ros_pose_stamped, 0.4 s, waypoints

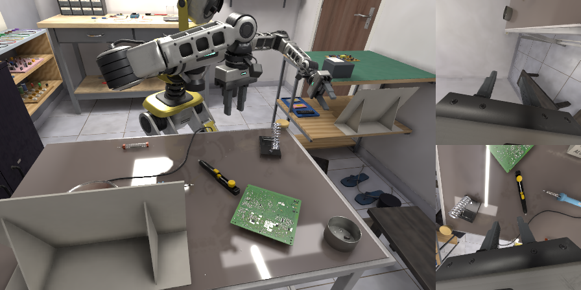R 400 -191 936, 0 -1 -100, -17 -99 1, 37. L 521 251 855, 75 -57 -34, -28 21 -94, 48. Base. Camera 779 -693 1242, -54 62 -57, 74 67 3
right_pose: {position: {x: 0.3999, y: -0.1908, z: 0.9363}, orientation: {x: 0.996, y: -0.086, z: 0.000, w: 0.003}}
right_gripper: {position: 0.0374}
left_pose: {position: {x: 0.5212, y: 0.2507, z: 0.8551}, orientation: {x: -0.365, y: 0.734, z: -0.513, w: 0.254}}
left_gripper: {position: 0.0485}
base: {forward: 0.0000, left: 0.0000, turn_left: 0.000}

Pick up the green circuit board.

right_pose: {position: {x: 0.3996, y: -0.1918, z: 0.9363}, orientation: {x: 0.996, y: -0.090, z: 0.000, w: 0.002}}
left_pose: {position: {x: 0.5222, y: 0.2504, z: 0.8551}, orientation: {x: -0.365, y: 0.735, z: -0.512, w: 0.254}}
base: {forward: 0.0000, left: 0.0000, turn_left: -0.232}
